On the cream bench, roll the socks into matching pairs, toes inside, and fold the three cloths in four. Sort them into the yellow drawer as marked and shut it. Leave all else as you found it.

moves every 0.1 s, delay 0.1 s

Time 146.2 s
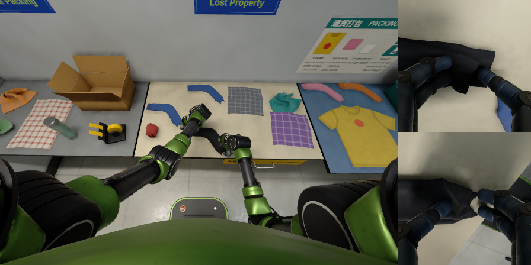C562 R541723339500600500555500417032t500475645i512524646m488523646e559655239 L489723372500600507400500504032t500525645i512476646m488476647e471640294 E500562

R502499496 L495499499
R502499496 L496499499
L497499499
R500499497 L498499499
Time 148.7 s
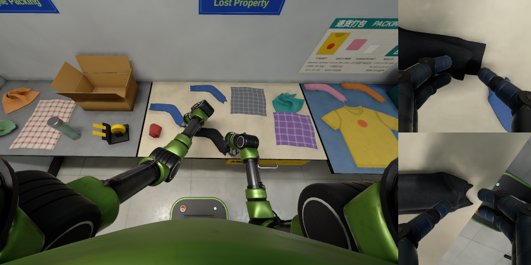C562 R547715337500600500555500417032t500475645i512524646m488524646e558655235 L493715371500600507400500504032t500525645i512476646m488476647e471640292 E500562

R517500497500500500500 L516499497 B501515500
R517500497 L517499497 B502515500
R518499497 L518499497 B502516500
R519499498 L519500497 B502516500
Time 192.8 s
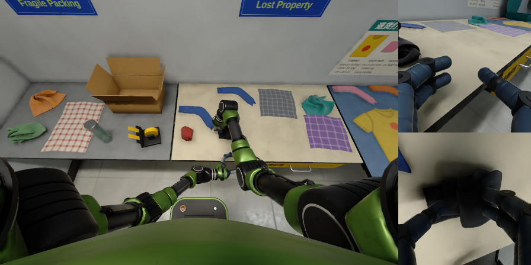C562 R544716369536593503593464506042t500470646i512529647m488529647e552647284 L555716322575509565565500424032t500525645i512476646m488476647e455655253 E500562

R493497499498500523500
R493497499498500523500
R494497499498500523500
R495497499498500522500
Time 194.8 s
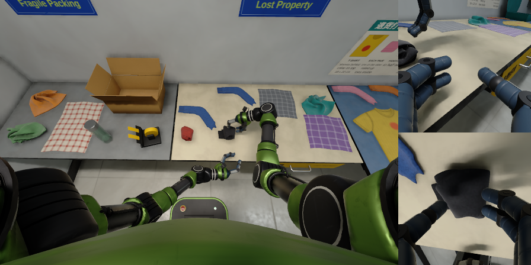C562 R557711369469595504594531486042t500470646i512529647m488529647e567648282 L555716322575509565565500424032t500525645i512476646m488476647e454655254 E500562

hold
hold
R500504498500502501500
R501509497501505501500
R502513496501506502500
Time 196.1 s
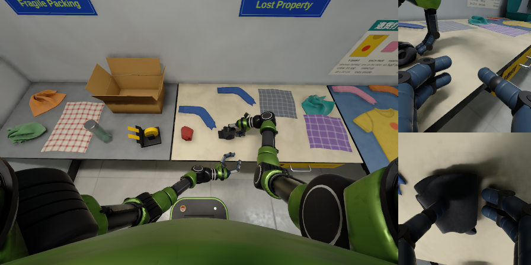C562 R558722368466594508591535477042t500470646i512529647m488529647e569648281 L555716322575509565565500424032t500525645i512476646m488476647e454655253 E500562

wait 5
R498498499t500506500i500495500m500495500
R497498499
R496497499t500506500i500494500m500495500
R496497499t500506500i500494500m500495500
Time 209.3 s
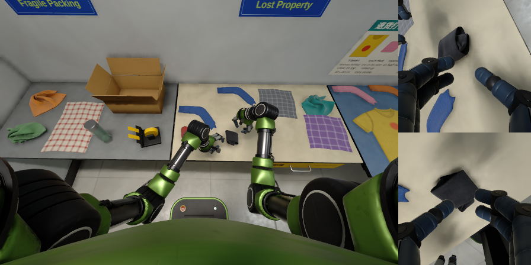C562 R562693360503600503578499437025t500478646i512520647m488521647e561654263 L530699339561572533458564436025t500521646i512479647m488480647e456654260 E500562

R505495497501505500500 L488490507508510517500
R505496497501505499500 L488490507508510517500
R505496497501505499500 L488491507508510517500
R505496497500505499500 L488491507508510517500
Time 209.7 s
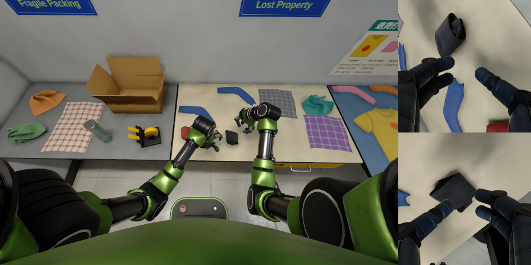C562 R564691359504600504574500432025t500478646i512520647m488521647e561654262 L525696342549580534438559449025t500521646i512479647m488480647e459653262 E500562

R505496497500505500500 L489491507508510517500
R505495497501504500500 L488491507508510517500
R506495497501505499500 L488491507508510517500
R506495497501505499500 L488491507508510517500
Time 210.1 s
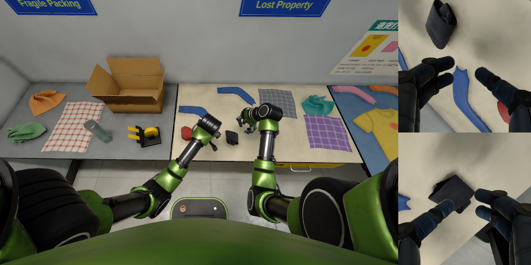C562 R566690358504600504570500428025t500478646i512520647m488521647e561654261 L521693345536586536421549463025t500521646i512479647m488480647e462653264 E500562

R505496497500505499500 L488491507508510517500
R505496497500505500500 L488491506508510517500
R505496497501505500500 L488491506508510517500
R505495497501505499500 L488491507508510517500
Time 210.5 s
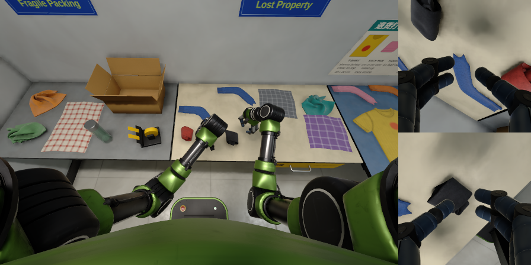C562 R568689358505600504565500424025t500478646i512520647m488521647e561654260 L517690348523588541409534478025t500521646i512479647m488480647e464652265 E500562

R505495496501505499500 L488492507508510517500
R505495497500505499500 L488492507508509517500
R504496497 L490493505507508514500
R503497498501503500500 L493494504505506511500
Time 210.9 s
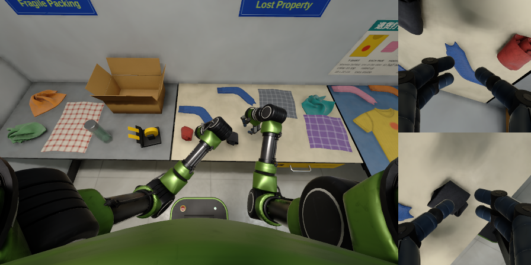C562 R570687357506600505560500420025t500478646i512520647m488521647e560655259 L512687351510588547402516492025t500521646i512479647m488480647e465652265 E500562

L495496502503504506500
L498498500
hold
hold
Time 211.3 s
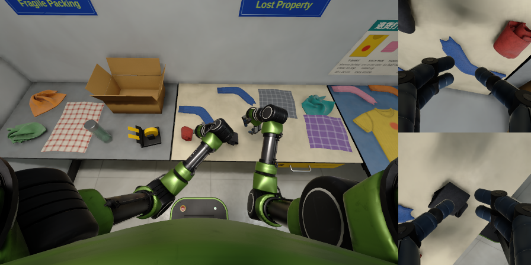C562 R571687357506600505559501419025t500478646i512520647m488521647e560655258 L511686352506586550400509497025t500521646i512479647m488480647e465652264 E500562

hold
hold
R499499499 L498500499
hold
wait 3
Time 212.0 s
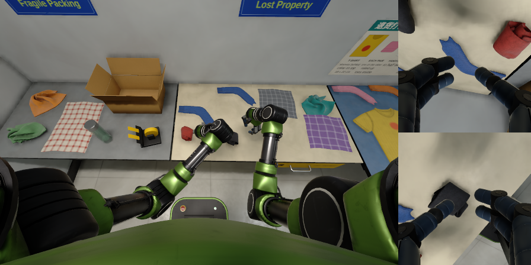C562 R571687357506600505559501419025t500478646i512520647m488521647e560655258 L511686352506586550400509497025t500521646i512479647m488480647e465652264 E500562

R499499499 B503496500
B509489500
B515481500
R503501501499500500500 B521473500
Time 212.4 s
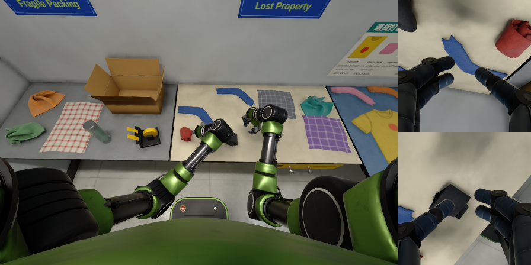C562 R572686357507600506559501419025t500478646i512520647m488521647e561655259 L511686353507586550401509497025t500521646i512479647m488480647e466652265 E500562

L504501501500500501500 B526466500
R503501501 B531460500
B535455499
L500499499 B538451499
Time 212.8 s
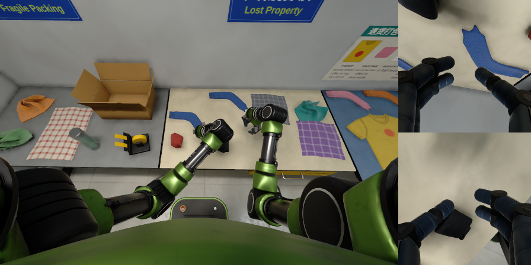C562 R571687357507600505559500419025t500478646i512520647m488521647e558655257 L511687352506586550400509497025t500521646i512479647m488480647e463652263 E500562

B540449500
B541447500
B541446499
B541446499
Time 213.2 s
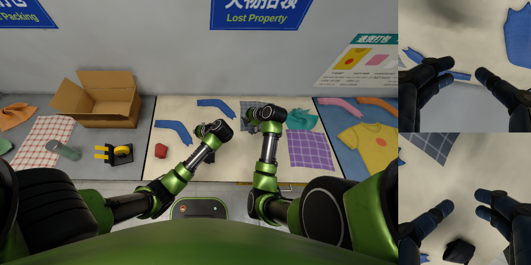C562 R571687357507600505559500419025t500478646i512520647m488521647e558655256 L511686352506586550400509497025t500521646i512479647m488480647e462652262 E500562

B540449500
B538452500
B534456500
B530461500
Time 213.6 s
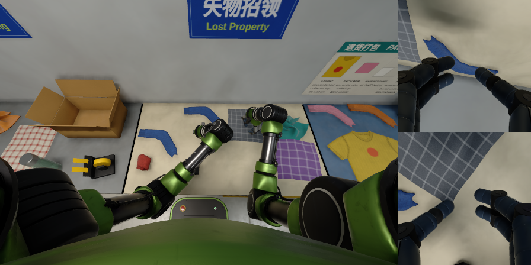C562 R571687356506600505559500419025t500478646i512520647m488521647e557655256 L510686351506586550400508497025t500521646i512479647m488480647e462652262 E500562

B525467500
B520474499
B515482499
B509489500
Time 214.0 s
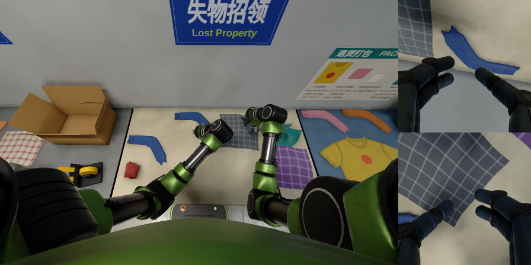C562 R570687356506600505559500419025t500478646i512520647m488521647e558655256 L510686351506586550400508497025t500521646i512479647m488480647e462652262 E500562

hold
hold
hold
hold
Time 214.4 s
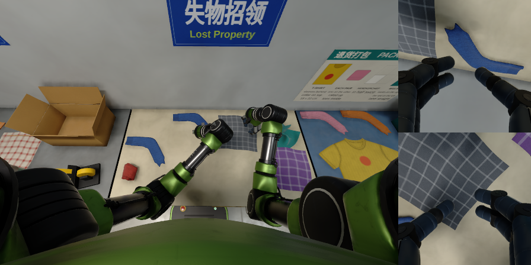C562 R571687356507600505559500419025t500478646i512520647m488521647e560655258 L510686351506586550400509497025t500521646i512479647m488480647e464652264 E500562

hold
hold
hold
hold
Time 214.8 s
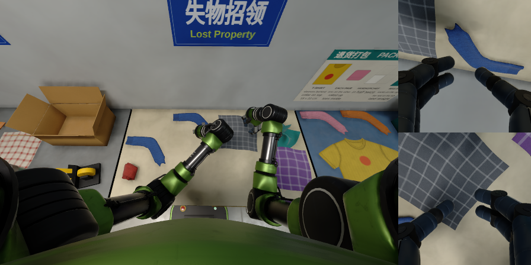C562 R571687357507600505559500419025t500478646i512520647m488521647e560655258 L511686352506586550400509497025t500521646i512479647m488480647e465652264 E500562

hold
R499500499 L499500499
R499506499e500506501 L499506499e500506501
R500514500e500515501 L500514500e500515501
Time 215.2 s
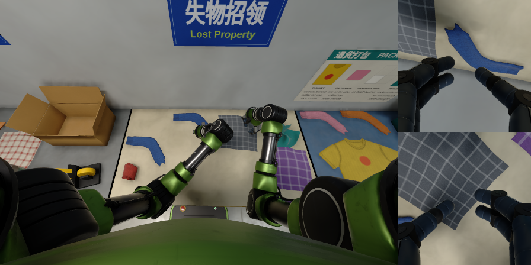C562 R571687357507600505559500419025t500478646i512520647m488521647e561655258 L511687352506586550400509497025t500521646i512479647m488480647e465652264 E500562

R499523499e500523501 L499523499e500523500
R499529499e500526500 L499530499e500526500
R499531499e500526499 L499531499e499526500
R499527499e500525500 L499528499e500525500
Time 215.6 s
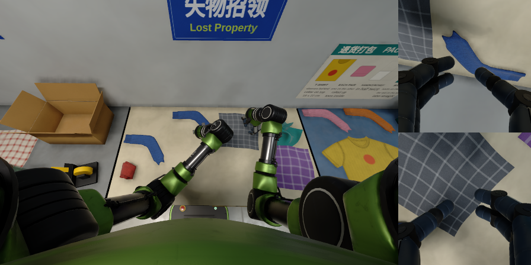C562 R571688357507600505559500419025t500478646i512520647m488521647e560653258 L511688352506586550400509497025t500521646i512479647m488480647e465651264 E500562

R499524499e500525501 L499524499e500525500
R500524499e500525501 L499524499e500525500
R500524499e500525501 L499524499e500525501
R500520499e500525502 L500520499e501525501
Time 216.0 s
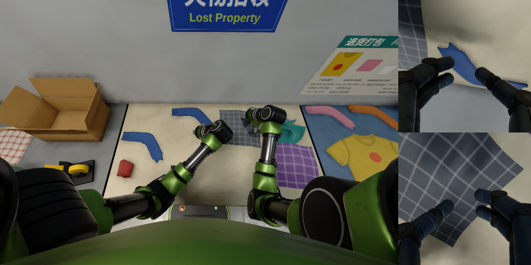C562 R571689357507600505559500419025t500478646i512520647m488521647e560654258 L511688352506586550400509497025t500521646i512479647m488480647e465651264 E500562

R499511499e500519503 L500512499e501519501
hold
hold
hold
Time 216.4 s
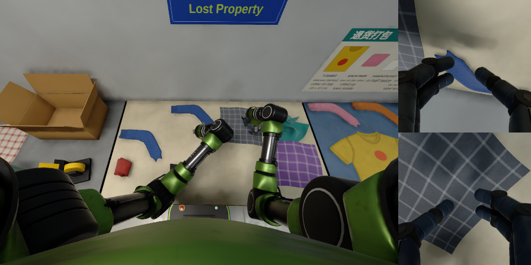C562 R571686357507600505559500419025t500478646i512520647m488521647e560655258 L511686352506586550400509497025t500521646i512479647m488480647e465652264 E500562

hold
R494500500 L493500505499500500500
R488500502 L485500511497500500500
R480501504 L475500520495500501500
R474501505500500501500 L468501525493500501500
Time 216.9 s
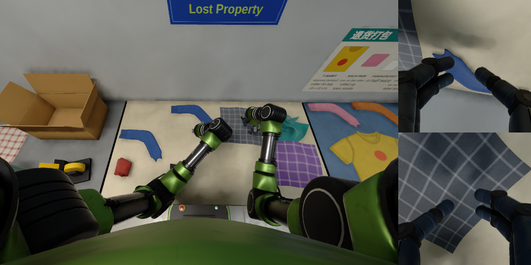C562 R569687357507600505559500419025t500478646i512520647m488521647e560655259 L509686354506587549400508497025t500521646i512479647m488480647e465652265 E500562

R470501506 L464501530493500501500
R470500506499500501500 L463500531493500501500
R469500506 L463500531492500502500
R469500506 L463500531492501502500
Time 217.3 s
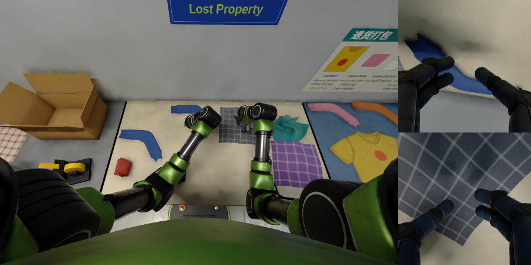C562 R560687359506600504559500419025t500478646i512520647m488521647e559654260 L497687363505591541400507496025t500521646i512479647m488480647e464651271 E500562

R469501507500499501500 L463501531492501502500
R469502507 L464502532492500501500
R466503508500500501500 L466502533492500501500
R463504509499500501500 L467503534492500502500
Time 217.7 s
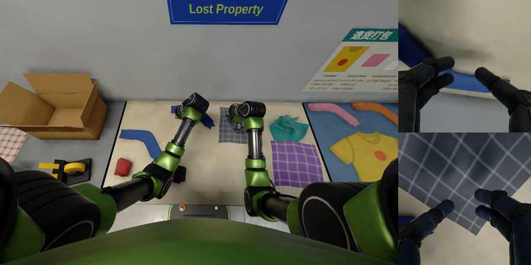C562 R549688362505600503559500419025t500478646i512520647m488521647e558654262 L485688375503595531400505497025t500521646i512479647m488480647e464648280 E500562

R459505512 L469505535492501502500
R457506513500500501500 L472506536492501502500
R455507514500500502500 L474507536491501502500
R456507513 L476507535491501502500
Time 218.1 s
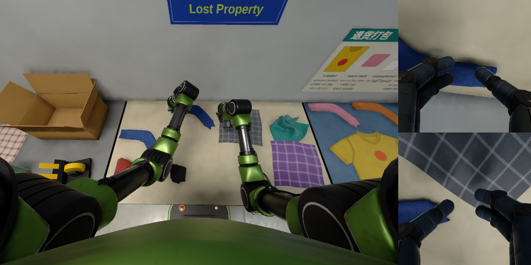C562 R536690366505600502559499419025t500478646i512520647m488521647e555653267 L474690387502598521400502497025t500521646i512479647m488480647e463641294 E500562

R463506512 L480506530493501501500
R472505509 L485504522495501501500
R483502505 L491501512
hold
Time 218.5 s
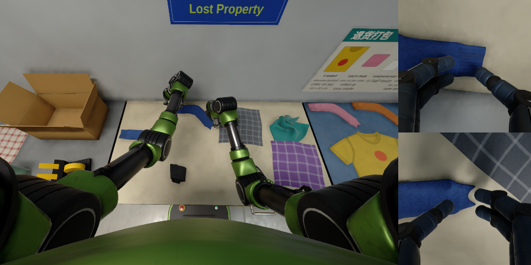C562 R522692370503600502559500419025t500478646i512520647m488521647e552651272 L467693398500599511400500498025t500521646i512479647m488480647e463631308 E500562

hold
hold
hold
L500500499
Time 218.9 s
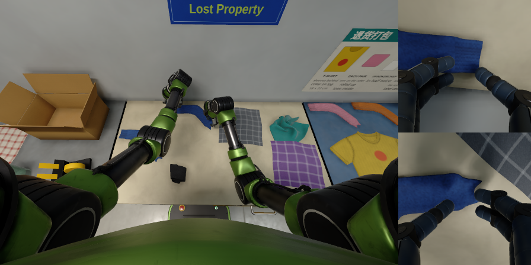C562 R520693371503600502559500419025t500478646i512520647m488521647e551651273 L466692399500599511400500498025t500521646i512479647m488480647e463629310 E500562

R500500499
R501500499
L501499499
R501500499
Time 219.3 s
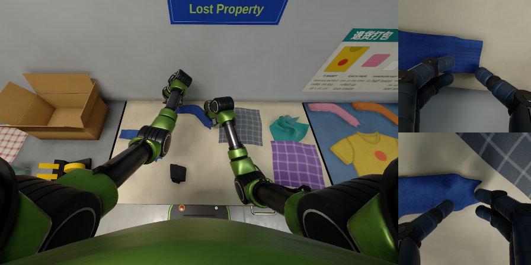C562 R520693371503600502559500419025t500478646i512520647m488521647e551651273 L466693399500599511400500498025t500521646i512479647m488480647e463629310 E500562

hold
hold
hold
R500504499 L500504499
R500509498 L500509499
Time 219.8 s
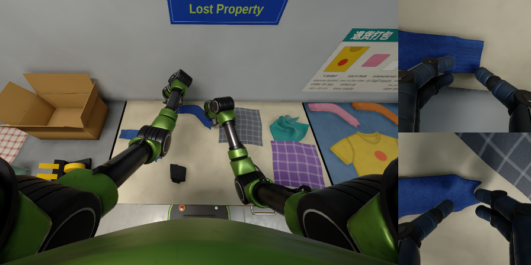C562 R520693371503600502559500419025t500478646i512520647m488521647e551651273 L466693399500599511400500498025t500521646i512479647m488480647e463629310 E500562

R501513498 L500512499
R501513498 L500512499
R501513498 L500512499
R501512498 L500512499
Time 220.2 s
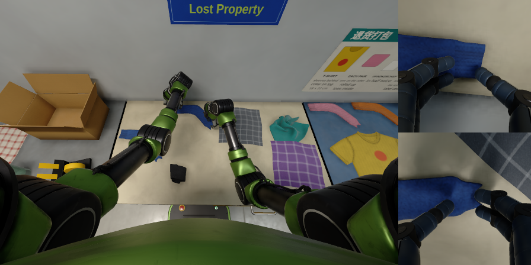C562 R521697371503600502559500419025t500478646i512520647m488521647e551651272 L466697399500599511400500498025t500521646i512479647m488480647e463629310 E500562

R500509498 L500508499
hold
hold
R500499499
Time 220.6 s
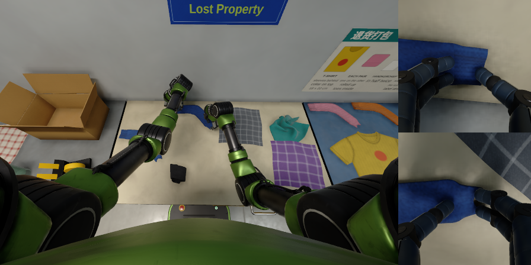C562 R521701371503600502559500419025t500478646i512520647m488521647e551652271 L466700400500599511400500498025t500521646i512479647m488480647e464628311 E500562

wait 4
R500498500 L500498499
hold
hold
hold
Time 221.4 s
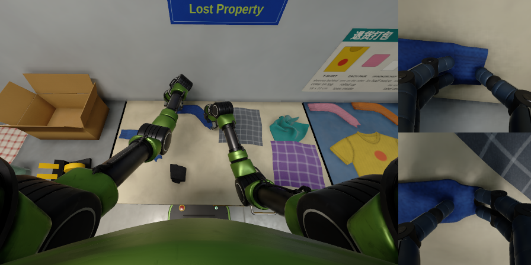C562 R521700371503600502559500419025t500478646i512520647m488521647e551652272 L466700400500599511400500498025t500521646i512479647m488480647e464628311 E500562

hold
R500501499 L500500498
R500502499 L500501499
R500503499 L499502499
R500503499 L499502499
R500503499 L499502499
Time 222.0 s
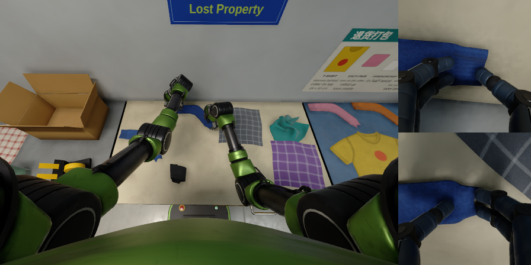C562 R521701371503600502559500419025t500478646i512520647m488521647e551652272 L466701400500599511400500498025t500521646i512479647m488480647e464628311 E500562

R500503498 L500502499
hold
hold
hold
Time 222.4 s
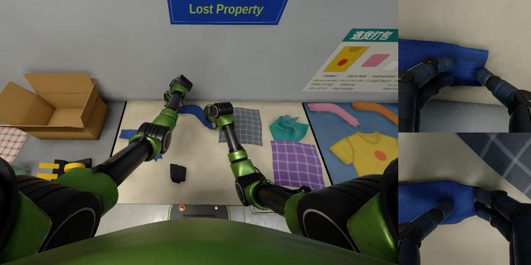C562 R521701371503600503559501419025t500479646i512520647m488520646e551652272 L466701400500599511400500498025t500521646i512480646m488480647e464627312 E500562

R500503499t500505500i500495500m500496500 L500502499t500495500i500504500m500505500
R499503500 L502502499
R499503501t500505500i500495500m500496500 L503502499t500495500m500505500
R498502502t500505500i500495500m500496500 L504501498t500495500i500504501m500505500
R498502502t500505500i500495500m500496500 L504501498t500495500m500505500
